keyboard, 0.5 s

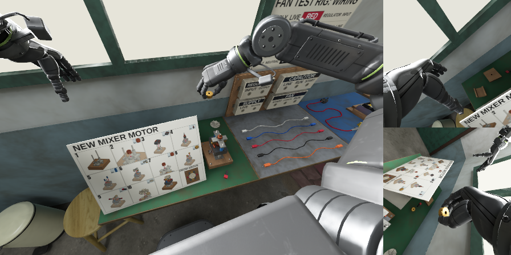R 57 240 361, -9 91 40, -97 0 -22, 18, tips 13 23 104, 20 54 106, 5 53 104, -9 36 47, -18 35 43. L -306 171 291, -1 100 0, 31 0 -95, 81, tips 13 10 103, 18 -89 104, 3 -90 105, -11 -90 102, -24 -88 86. Base. Camera 1392, 0 75 66, 100 0 0

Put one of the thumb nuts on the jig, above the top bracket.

R> a4 w1 x15 thumb -1 0 1 L> a4 f1 w1 B -21 -27 -2.9
